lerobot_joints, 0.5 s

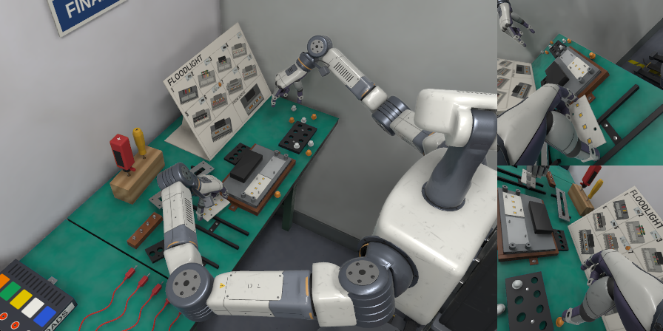R joints 61 36 -23 62 71 -91 -48, 668 -336 143, 0 0 -100, 58 82 0, 55, tips 15 -1 125, 15 94 125, 6 44 74, -10 40 66, -21 39 59. L joints 71 35 -73 76 104 -70 -58, 590 116 55, 0 0 -100, 2 100 0, 63, tips 15 6 124, 15 -101 125, 6 -44 66, -10 -42 58, -22 -41 53. Torso joints 619. Base. Camera -15 653 1068, 45 -52 -72, -75 -66 0
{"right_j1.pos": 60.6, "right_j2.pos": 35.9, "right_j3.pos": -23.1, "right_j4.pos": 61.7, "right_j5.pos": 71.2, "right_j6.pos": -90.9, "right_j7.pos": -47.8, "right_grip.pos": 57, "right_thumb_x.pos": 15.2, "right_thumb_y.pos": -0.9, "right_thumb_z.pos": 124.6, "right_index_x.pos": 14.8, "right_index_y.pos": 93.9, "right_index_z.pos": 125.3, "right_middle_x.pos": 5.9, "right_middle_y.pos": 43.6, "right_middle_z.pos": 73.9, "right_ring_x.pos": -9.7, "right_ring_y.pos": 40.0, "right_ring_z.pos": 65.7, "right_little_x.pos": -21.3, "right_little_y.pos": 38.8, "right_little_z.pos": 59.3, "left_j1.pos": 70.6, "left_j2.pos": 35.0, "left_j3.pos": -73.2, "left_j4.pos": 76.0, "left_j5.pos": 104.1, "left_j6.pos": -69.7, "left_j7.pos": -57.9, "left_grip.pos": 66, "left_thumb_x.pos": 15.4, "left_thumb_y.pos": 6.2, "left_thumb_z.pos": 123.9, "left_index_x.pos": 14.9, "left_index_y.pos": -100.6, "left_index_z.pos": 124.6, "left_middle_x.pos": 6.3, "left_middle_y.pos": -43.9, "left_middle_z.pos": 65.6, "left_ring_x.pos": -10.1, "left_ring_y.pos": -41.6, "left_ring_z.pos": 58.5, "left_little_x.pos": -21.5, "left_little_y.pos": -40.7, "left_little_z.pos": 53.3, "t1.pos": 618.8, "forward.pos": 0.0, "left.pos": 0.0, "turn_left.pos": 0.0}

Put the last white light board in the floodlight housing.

{"right_j1.pos": 60.5, "right_j2.pos": 35.9, "right_j3.pos": -23.0, "right_j4.pos": 61.8, "right_j5.pos": 71.3, "right_j6.pos": -90.9, "right_j7.pos": -47.8, "right_grip.pos": 57, "right_thumb_x.pos": 14.7, "right_thumb_y.pos": -1.2, "right_thumb_z.pos": 124.1, "right_index_x.pos": 14.8, "right_index_y.pos": 94.1, "right_index_z.pos": 125.3, "right_middle_x.pos": 5.9, "right_middle_y.pos": 43.6, "right_middle_z.pos": 74.1, "right_ring_x.pos": -9.8, "right_ring_y.pos": 40.1, "right_ring_z.pos": 65.6, "right_little_x.pos": -21.2, "right_little_y.pos": 38.8, "right_little_z.pos": 59.7, "left_j1.pos": 74.9, "left_j2.pos": 24.3, "left_j3.pos": -76.7, "left_j4.pos": 78.8, "left_j5.pos": 97.1, "left_j6.pos": -63.3, "left_j7.pos": -38.3, "left_grip.pos": 51, "left_thumb_x.pos": 15.4, "left_thumb_y.pos": -2.1, "left_thumb_z.pos": 125.1, "left_index_x.pos": 15.0, "left_index_y.pos": -92.9, "left_index_z.pos": 126.1, "left_middle_x.pos": 6.3, "left_middle_y.pos": -43.9, "left_middle_z.pos": 66.5, "left_ring_x.pos": -10.5, "left_ring_y.pos": -42.4, "left_ring_z.pos": 58.0, "left_little_x.pos": -20.7, "left_little_y.pos": -40.0, "left_little_z.pos": 53.2, "t1.pos": 619.1, "forward.pos": 0.0, "left.pos": 0.0, "turn_left.pos": 0.0}
